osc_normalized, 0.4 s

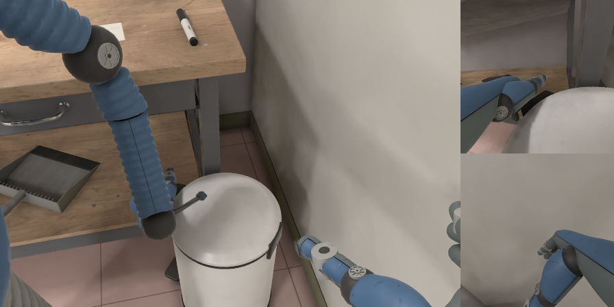R 697 -64 1057, -4 93 -37, 100 7 7, 154, tips 26 -17 196, 37 167 199, 7 168 200, -22 168 194. L 389 493 398, 27 27 -93, 58 -81 -7, 0, tips 107 -152 127, 40 -108 157, 9 -112 165, -22 -104 157. Camera 487 -332 1489, 7 70 -71, 100 -10 0

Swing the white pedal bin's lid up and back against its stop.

[0.000, 0.000, 0.000, 0.000, 0.000, 0.000, -1.00, 0.000, 0.000, 0.000, 0.000, 0.000, 0.000, 0.000, 0.000, 0.000, 0.000, 0.000, 0.000, 0.121, -0.074, 0.014, 0.000, 0.000, 0.000, 1.00, 0.000, 0.000, 0.000, 0.000, 0.000, 0.000, 0.000, 0.000, 0.000, 0.000, 0.000, 0.000]
